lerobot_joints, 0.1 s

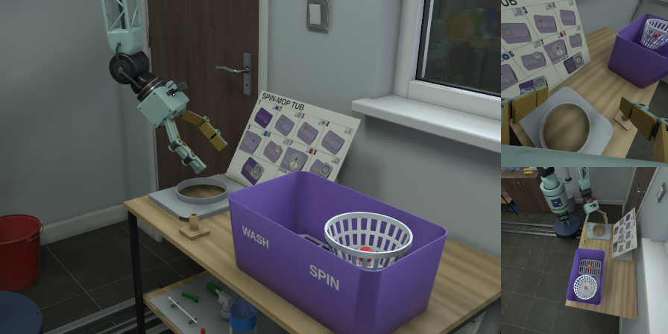R joints -37 46 130 22 -40 -2, 715 412 149, 66 20 -72, 28 -96 0, 172. Torso joints 140. Base. Camera 1551 -757 691, -48 79 -37, 85 52 1
{"j1.pos": -36.9, "j2.pos": 45.7, "j3.pos": 130.1, "j4.pos": 22.1, "j5.pos": -39.9, "j6.pos": -1.9, "grip.pos": 98, "t1.pos": 139.6, "forward.pos": 0.0, "left.pos": 0.0, "turn_left.pos": 0.0}

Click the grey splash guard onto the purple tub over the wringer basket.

{"j1.pos": -40.6, "j2.pos": 48.7, "j3.pos": 132.5, "j4.pos": 22.5, "j5.pos": -45.4, "j6.pos": 1.2, "grip.pos": 98, "t1.pos": 139.6, "forward.pos": 0.0, "left.pos": -0.1, "turn_left.pos": 0.0}
